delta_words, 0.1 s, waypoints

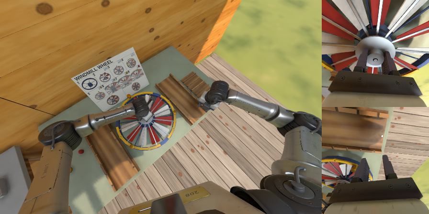R 253 607 243, -1 100 0, 83 1 -56, 37. L -100 689 203, 0 100 0, 75 0 -66, 37. Base. Head -15 69. Camera 800, 0 93 36, 100 0 0

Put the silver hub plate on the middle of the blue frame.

R right 0 tipaway 0 L down 16 tipaway 0 close 37 B500500500 E502498
